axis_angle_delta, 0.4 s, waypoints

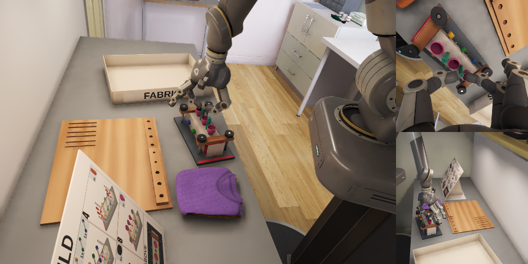R 454 -151 105, 5 -3 -100, 98 -18 6, 13, tips 0 -20 159, 30 96 176, 0 16 161, -30 96 175. Camera 367 574 588, 10 -77 -62, -96 -23 14

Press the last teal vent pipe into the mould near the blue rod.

position: 0.0 0.0 0.0; gripper: 4.1; thumb: 0.0 -1.3 -0.1; index: 0.0 2.6 -1.7; middle: 0.0 1.5 -0.1; ring: 0.0 2.7 -1.8
